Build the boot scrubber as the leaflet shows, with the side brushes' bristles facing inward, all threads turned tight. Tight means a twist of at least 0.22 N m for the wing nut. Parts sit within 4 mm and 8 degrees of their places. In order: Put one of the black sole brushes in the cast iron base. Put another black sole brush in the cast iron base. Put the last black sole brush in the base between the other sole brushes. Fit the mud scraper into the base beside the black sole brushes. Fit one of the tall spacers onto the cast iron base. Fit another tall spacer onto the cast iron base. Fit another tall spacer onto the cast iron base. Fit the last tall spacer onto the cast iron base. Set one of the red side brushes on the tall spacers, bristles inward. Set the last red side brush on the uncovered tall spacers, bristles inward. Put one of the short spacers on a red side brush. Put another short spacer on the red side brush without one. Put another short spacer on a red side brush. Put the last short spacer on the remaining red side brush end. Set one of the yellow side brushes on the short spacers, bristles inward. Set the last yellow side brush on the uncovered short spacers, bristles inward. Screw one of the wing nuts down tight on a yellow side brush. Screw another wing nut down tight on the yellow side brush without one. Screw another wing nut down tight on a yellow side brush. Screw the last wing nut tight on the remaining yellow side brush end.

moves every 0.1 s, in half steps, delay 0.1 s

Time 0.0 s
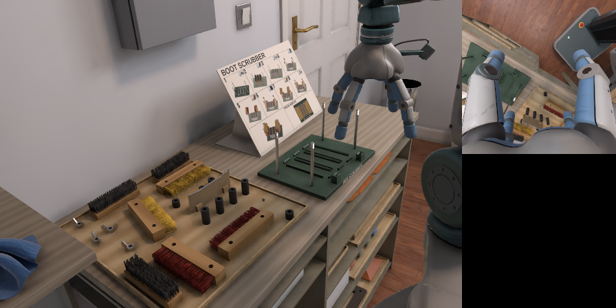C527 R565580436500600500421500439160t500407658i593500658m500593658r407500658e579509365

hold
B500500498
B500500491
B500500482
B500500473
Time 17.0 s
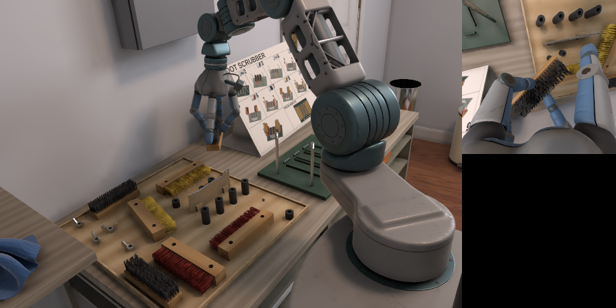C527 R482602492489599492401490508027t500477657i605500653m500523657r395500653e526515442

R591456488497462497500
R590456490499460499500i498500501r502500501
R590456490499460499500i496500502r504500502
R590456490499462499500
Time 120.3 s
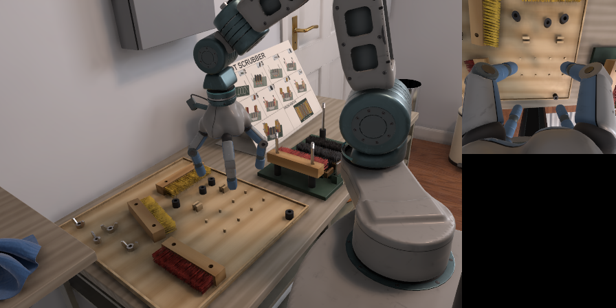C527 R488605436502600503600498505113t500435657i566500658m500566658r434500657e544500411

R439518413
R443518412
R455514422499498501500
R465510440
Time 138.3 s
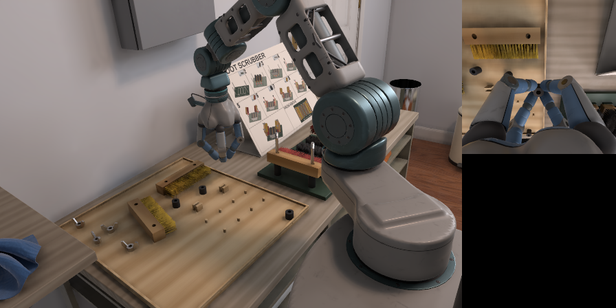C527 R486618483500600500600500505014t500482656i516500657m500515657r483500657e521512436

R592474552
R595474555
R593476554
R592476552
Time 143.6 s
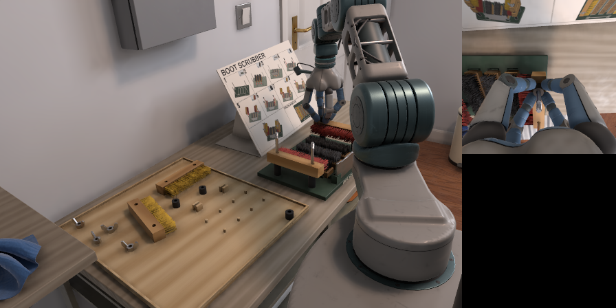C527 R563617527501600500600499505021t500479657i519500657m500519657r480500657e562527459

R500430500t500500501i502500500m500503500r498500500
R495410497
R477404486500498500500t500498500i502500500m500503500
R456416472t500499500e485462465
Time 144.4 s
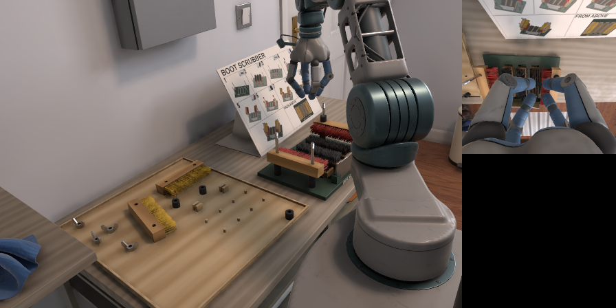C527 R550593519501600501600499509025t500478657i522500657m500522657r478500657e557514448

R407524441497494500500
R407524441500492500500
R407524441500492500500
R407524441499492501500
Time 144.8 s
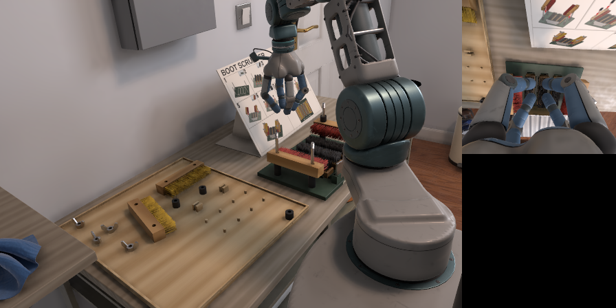C527 R528599505501600500599499514025t500478657i522500657m500522657r478500657e548509440

R407524441499492501500e464494478
R407524441499492501500e466496480
R407524441500492500500
R406524442500492500500
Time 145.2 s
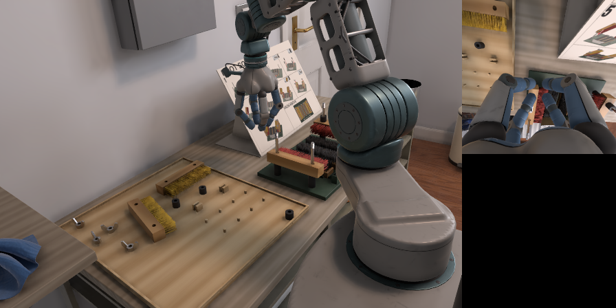C527 R511603494501600500598499519025t500478657i522500657m500522657r478500657e540508435

R407524441499492501500
R408524442500492503500
R408524442500492503500
R408526442500494500500
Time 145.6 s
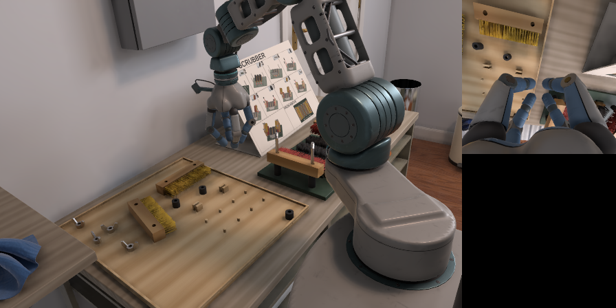C527 R489609480500600500597500526025t500478657i522500657m500522657r478500657e529508431

R413536444500494500500
R424548450500494500500
R445558466
R470562481500498503500
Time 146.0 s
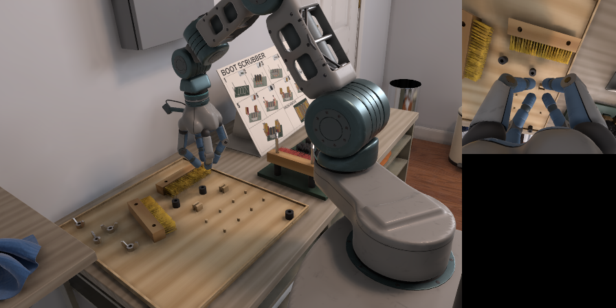C527 R471618468501600500595499530025t500478657i522500657m500522657r478500657e516510429

R488552492500498503500
R497536500
R500518500
hold
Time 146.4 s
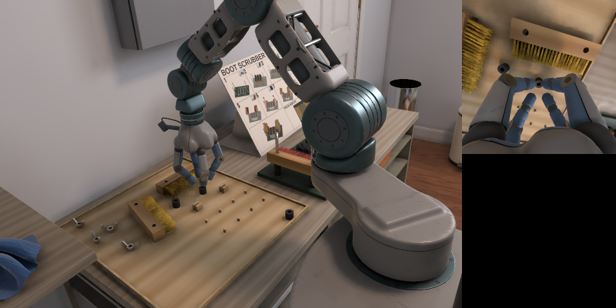C527 R469628467500600500595500531025t500478657i522500657m500522657r478500657e510514431

hold
hold
hold
R500518500t500498500i503500500m500503500r497500500e498512507
R501534499e492518512
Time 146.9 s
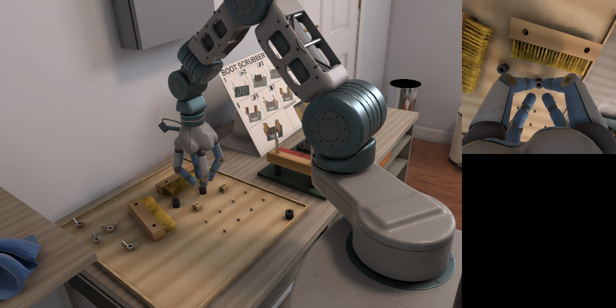C527 R469628467500600500595500531025t500478657i522500657m500522657r478500657e510515432

R503536500501500499500t500498500e491518511
R501530499e488514508
R500518500
R500506500
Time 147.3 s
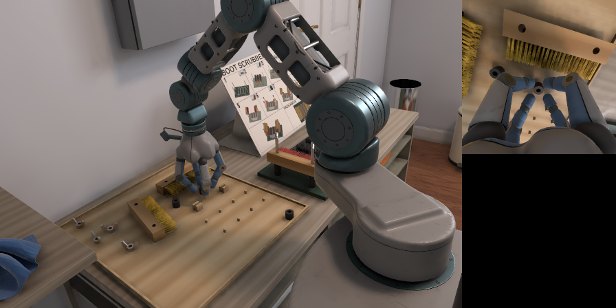C527 R469634467500600500595500531030t500476657i524500657m500525657r476500657e508518434

hold
hold
hold
Rt500505500i496500500m500496500r504500500
hold
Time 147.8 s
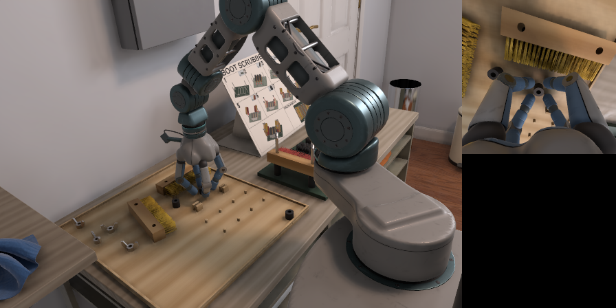C527 R469635467500600500595500531030t500476657i525500657m500525657r475500657e507519434

Rt500505500
Rt500505500i496500500m500496500r504500500
Rt500505500i496500500m500496500r504500500
Rt500505500i496500500m500496500
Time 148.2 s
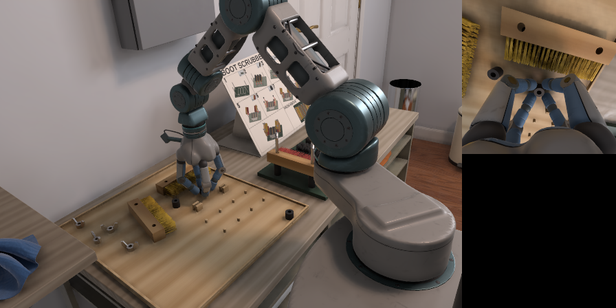C527 R469635467500600500595500531020t500481657i521500657m500521657r479500657e507519434

Rt500500499i496500500m500501500r504500500
Rt500499499i501500500m500501500r504500500
Rt500502499i499500499m500498499r501500500
Rt500507498i492500496m500490496r507500496
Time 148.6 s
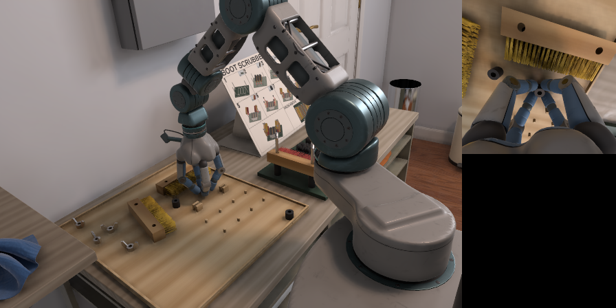C527 R469635467500600500595500531018t500483657i518500658m500520658r483500658e507518434

Rt500511496i486500493m500485493r512500493
hold
R500492500m500487494
R500476500
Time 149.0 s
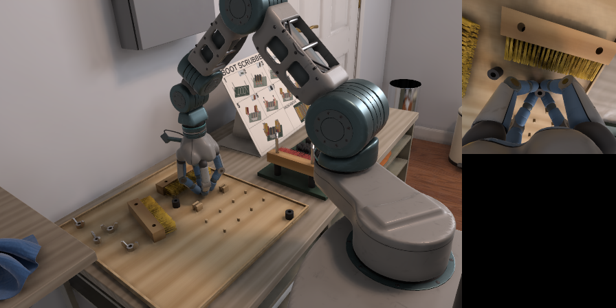C527 R469635467500600500595500531014t500486657i517500657m500518657r484500656e507519434

R507454502
R515432505
R536424511
R557426516t500510495i486500493m500485493r512500494
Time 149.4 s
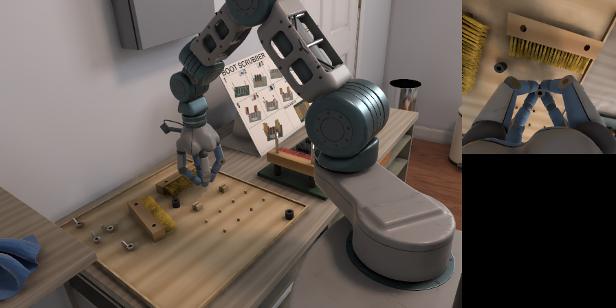C527 R470626467500600501595500531014t500486657i517500657m500518657r484500656e512514431

R574436520i484500493m500483492r514500493
R584446522t500512494i483500491m500482491r515500492
R588454524
R589456525
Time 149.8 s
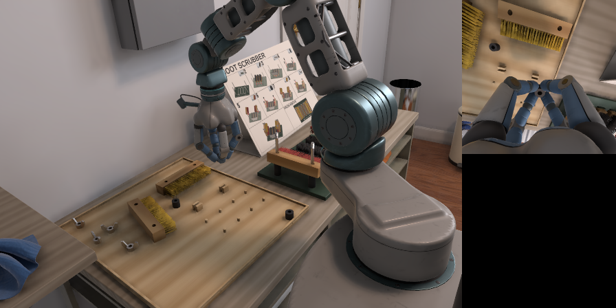C527 R485612471500600501595500531013t500486657i517500657m500518657r484500656e526507427

R589456525
R588454524
R587456522
R585456523497502500500e557492489
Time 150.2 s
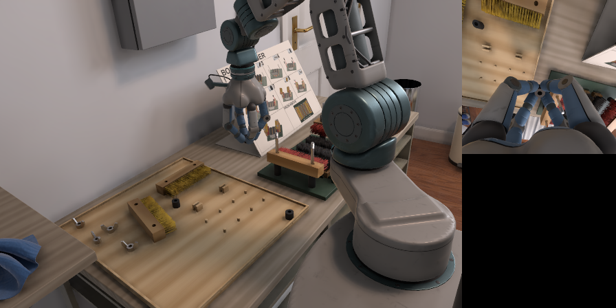C527 R503603476500600501595500531013t500486657i517500657m500518657r484500656e540503424

R575468521e548496494
R558490518e533498500
R535510509
R514520504
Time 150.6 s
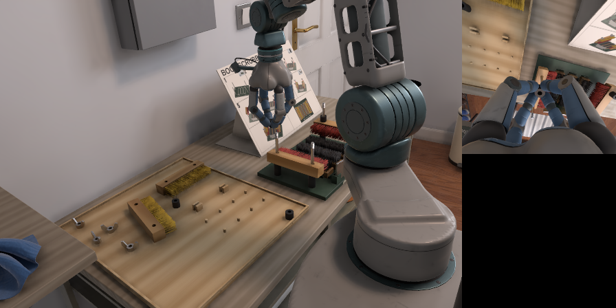C527 R519597480499600500595501530013t500486657i517500657m500518657r484500656e550501422

R503518500
R500510500
hold
hold
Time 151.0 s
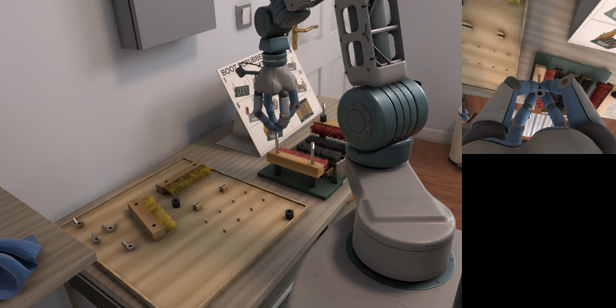C527 R521600481500600499595500530013t500486657i517500657m500518657r484500656e550502424

R496506498503500500500t500512493m499482490
R495512497
R496514498
R500512500
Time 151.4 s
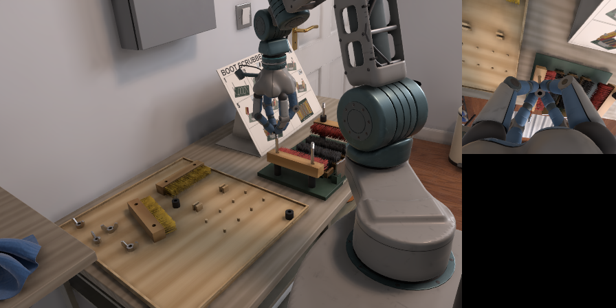C527 R521601481500600501595500530013t500486657i517500657m500518657r484500656e550502424

R500508500
Ri484501491m499482490r514501492
Ri484501491m499482490r514501492
Ri484501491m499482490r514501492
Ri484501491m499482490r514501493
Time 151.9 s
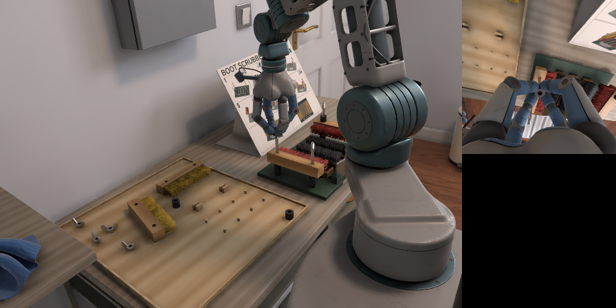C527 R520603481500600501595500530013t500486657i517500657m500518657r484500656e549502424

R501508499i484501491m499482490r514501493
R501518499501500499500i484501491m498482490r514501493
R501532499i484501491m498482490
R499544499i484501491m498482490
R500548500i484501491m498482490
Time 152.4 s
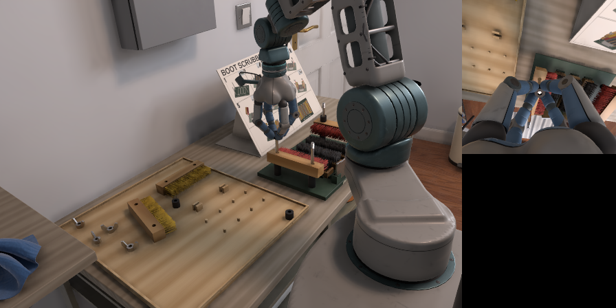C527 R521607481500600501595499530013t500486657i517500657m500518657r484500656e548503426

R500542500i484501492m498482490r514501493
R500530500i484501492m498482490r514501493
R500520500i484501492m498482490r514501493
R500512500i484501491m498481490r514501493
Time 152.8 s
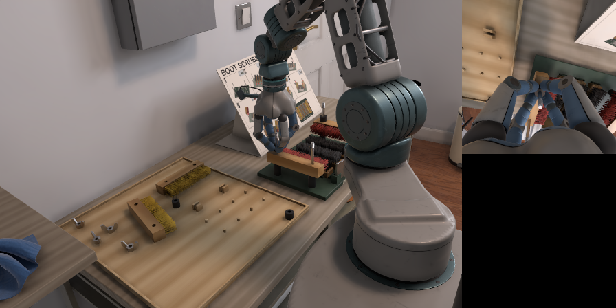C527 R521615481500600501595499530013t500486657i517500657m500518657r484500656e546505430

Ri484501491m498481490r514501493
Ri484501491m498481490r514501493
Ri484501492m498481490r514501493
Ri484501492m498481490r514501493
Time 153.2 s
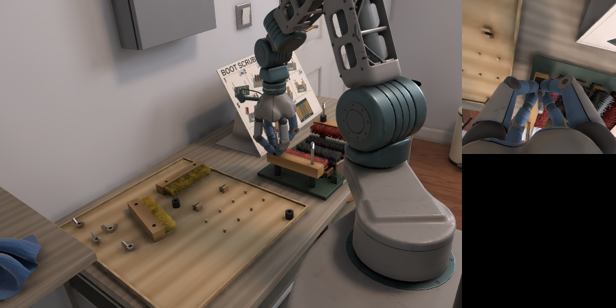C527 R521617481500600501595499530013t500486657i517500657m500518657r484500657e545505431

Rt500509495i488501494m498486493r510501495
Rt500503499i496500498m499495498r504500499
Rt500499500i501500500m500501500r499500500
Rt500497500i503500500m500503500r497500500
Rt500496500i504500500m500504500r496500500
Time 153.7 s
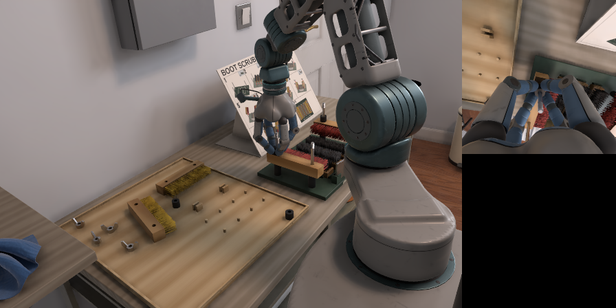C527 R521617481500600501595499530016t500484657i518500657m500520658r483500657e545505431

hold
Rt500497500i501500500m500501500r498500500
Rt500498500
R500498500
R500482500t500499500
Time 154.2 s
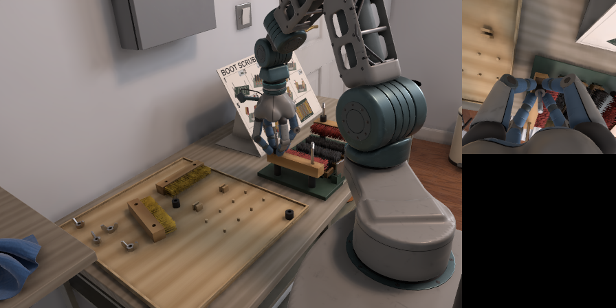C527 R521617481500600501595499530023t500480657i521500657m500522657r480500657e545505431

R500462500t500499500i501500500r499500500
R500434500t500499500
R496412498500498500500t500499500r498500500
R482404492500492500500
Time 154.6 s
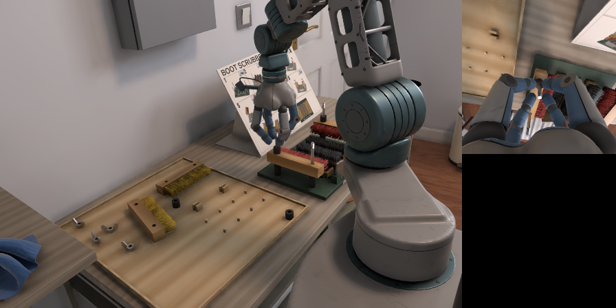C527 R521607481500600502595499530024t500479657i521500657m500522657r479500657e547503427

R461412484499484499500
R436444476499472499500e488498481
R420480470499464499500e476502497
R414504467499462499500t500499500
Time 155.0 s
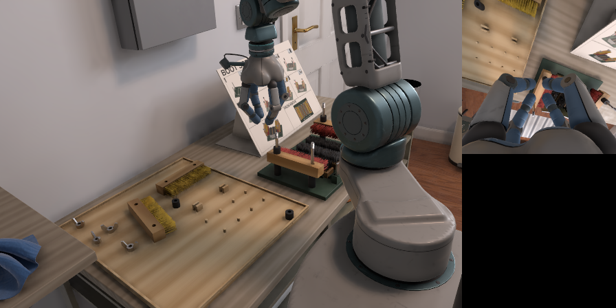C527 R511592477500600502590499544025t500478657i522500657m500522657r478500657e548501419

R411512466499462499500
R411516466497462500500
R413516465499462501500
R413516465500462500500
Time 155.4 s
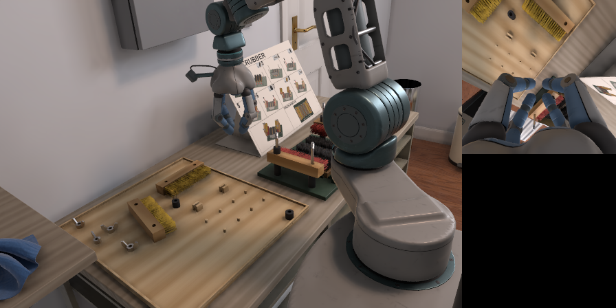C527 R495594471501600501576499565026t500478657i522500657m500522657r478500657e539502420

R413516465500462500500
R414516467499462501500
R414516467499462501500
R414516467499462501500
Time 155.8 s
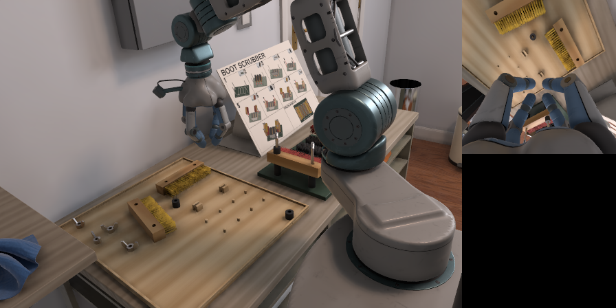C527 R474598462501600500553499585026t500478657i522500657m500522657r478500657e528504421

R414522467500464500500
R420538470500466500500
R431556473500470503500
R451574482500478503500
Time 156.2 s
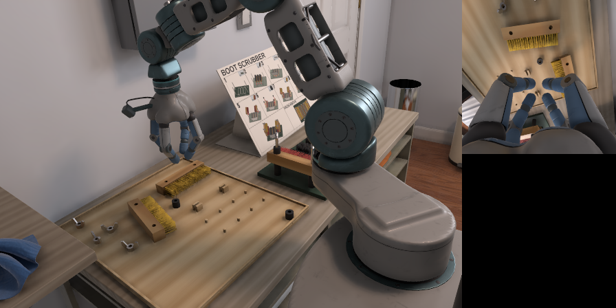C527 R459602456501600500531500595026t500478657i522500657m500522657r478500657e514508421

R475584490501488501500
R492584497e471534518
R500574500
R503554503
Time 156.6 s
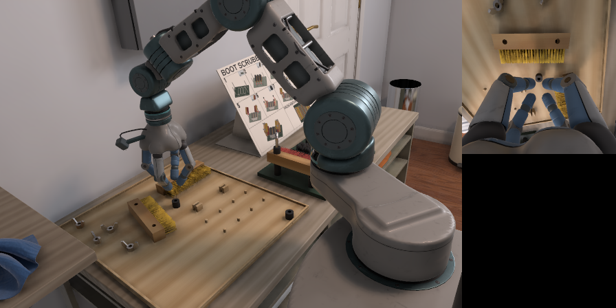C527 R452621453501600500521500598026t500478657i522500657m500522657r478500657e504515424

R501534501
R501518499
hold
hold
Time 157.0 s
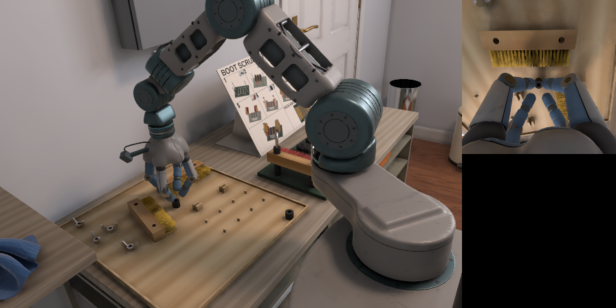C527 R452628453500600500521500598026t500478657i522500657m500522657r478500657e501518426

hold
R501516501t500498500i503500500m500502500r498500500
R501532501499500501500
R500536503m500502500
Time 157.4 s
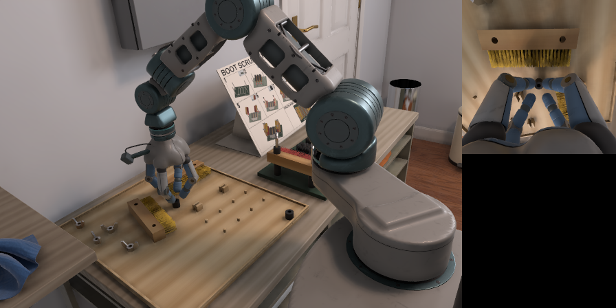C527 R452630454500600500521500598027t500477657i523500657m500523657r477500657e501519426

R501528501
R500516500m500501500
hold
hold
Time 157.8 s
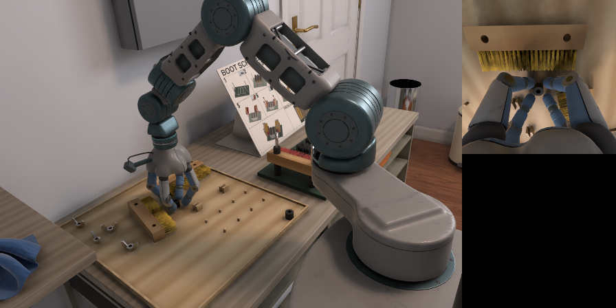C527 R452635454500600500521500598030t500476657i525500657m500524657r476500657e499522428

R501500499
hold
Rt500504500i496500500m500495500r504500500
hold
Ri496500500m500495500
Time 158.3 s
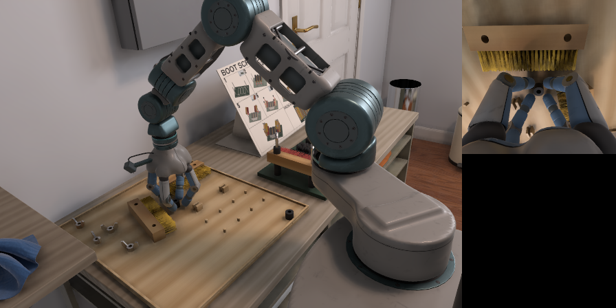C527 R452635454500600500521500598029t500476657i524500657m500524657r476500657e499521428

Rt500504500i496500500m500495500r504500500
Rt500504500i496500500m500495500r504500500
Rt500504500i496500500m500495500r504500500
Rt500499500i495500500m500499499r504500500
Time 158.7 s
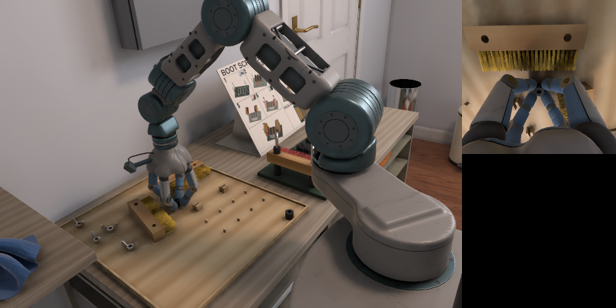C527 R452635454500600500521500598018t500481657i519500657m500518658r481500657e499521428

Ri501500500m500500499r502500500
Rt500505498i494500497m500492496r506500497
Rt500510496i487500493m500485493r512500493
Rt500513494i481500490m500480490r517500490
